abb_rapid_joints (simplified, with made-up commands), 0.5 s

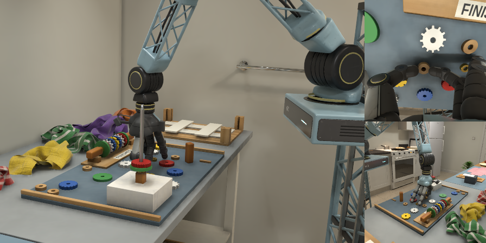R joints -24 46 -30 118 47 29 65, 627 -3 806, 0 -1 -100, -26 -96 1, 21, tips 0 -27 158, 30 114 166, 0 18 160, -30 115 164. Torso joints 508. Camera 495 1294 1243, 1 -98 -22, -100 -2 4
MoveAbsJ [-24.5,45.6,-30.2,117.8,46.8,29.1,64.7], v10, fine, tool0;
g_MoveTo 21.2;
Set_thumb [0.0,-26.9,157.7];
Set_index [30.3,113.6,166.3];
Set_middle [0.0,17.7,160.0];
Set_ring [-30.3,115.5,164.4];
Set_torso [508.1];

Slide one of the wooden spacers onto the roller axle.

MoveAbsJ [-31.2,40.9,-36.3,118.6,42.9,34.3,69.7], v150, fine, tool0;
g_MoveTo 6.1;
Set_thumb [0.0,-22.9,156.6];
Set_index [30.3,111.0,167.6];
Set_middle [0.0,12.2,158.0];
Set_ring [-30.3,102.5,172.6];
